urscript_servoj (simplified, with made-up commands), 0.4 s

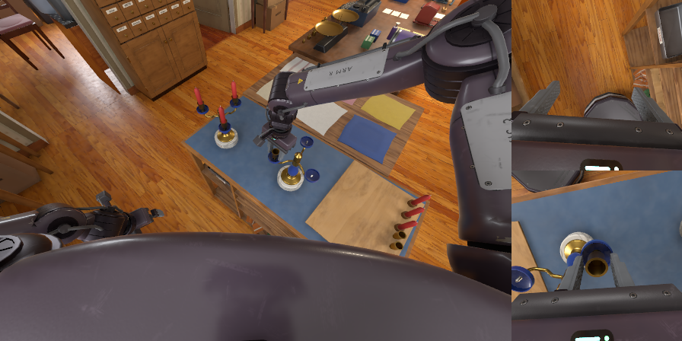R joints 106 5 -133 84 -50 20 -150, 511 -36 977, 1 0 -100, 64 77 1, 40. L joints 49 107 -105 137 -24 -40 -48, 233 394 922, 25 18 -95, 57 -82 0, 110. Torso joints 849. Base. Camera 120 8 1542, 48 4 -88, 8 -100 0
right: servoj([1.8577, 0.0867, -2.3148, 1.4675, -0.8723, 0.3444, -2.6149])
right: rq_move(162)
left: servoj([0.8519, 1.8671, -1.8314, 2.3889, -0.4262, -0.7048, -0.8398])
left: rq_move(0)
set_torso([0.849])
set_base([0.000, 0.000, 0.0000])

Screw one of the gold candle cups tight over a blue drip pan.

right: servoj([1.8632, 0.0793, -2.3238, 1.4634, -0.8633, 0.3569, -2.6608])
right: rq_move(204)
left: servoj([0.8525, 1.8659, -1.8304, 2.3884, -0.4289, -0.7049, -0.8378])
set_base([0.000, 0.000, -0.0002])
